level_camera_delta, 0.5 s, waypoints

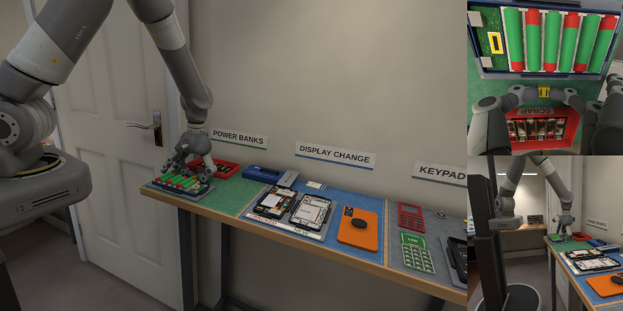R -129 403 851, -6 100 3, -87 -7 49, 15, tips 0 -23 156, 30 116 164, 0 16 159, -30 114 166. Base. Camera 406, 1 35 94, 100 -2 0

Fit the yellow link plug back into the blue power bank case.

R502466491501524500485t500511495i500485510m500484493r500494503 B500500500
